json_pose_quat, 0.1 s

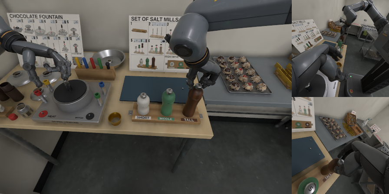R 490 -186 1054, -1 1 -100, 36 -93 -1, 31, tips 17 23 123, 26 71 125, 6 71 125, -13 40 66. L 455 293 1112, -64 -32 -70, -44 90 -1, 56, tips 16 -10 124, 27 -83 125, 6 -83 124, -13 -40 67. Base. Head 0 49. Camera 128 1 1397, 66 0 -75, 0 -100 0
{"right": {"position": [0.490, -0.186, 1.054], "rotation": [0.006, -0.983, -0.184, 0.004], "gripper": 0.031, "thumb": [0.017, 0.023, 0.123], "index": [0.026, 0.071, 0.125], "middle": [0.006, 0.071, 0.125], "ring": [-0.013, 0.040, 0.066]}, "left": {"position": [0.455, 0.293, 1.112], "rotation": [0.379, 0.205, -0.898, 0.089], "gripper": 0.056, "thumb": [0.016, -0.010, 0.124], "index": [0.027, -0.083, 0.125], "middle": [0.006, -0.083, 0.124], "ring": [-0.013, -0.040, 0.067]}, "base": [0.000, 0.000, 0.000], "head": [-0.002, 0.849]}

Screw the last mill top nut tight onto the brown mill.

{"right": {"position": [0.489, -0.186, 1.054], "rotation": [0.004, -0.915, -0.404, 0.001], "gripper": 0.032, "thumb": [0.017, 0.022, 0.123], "ring": [-0.013, 0.041, 0.066]}, "left": {"position": [0.455, 0.293, 1.113], "thumb": [0.017, -0.010, 0.124]}}
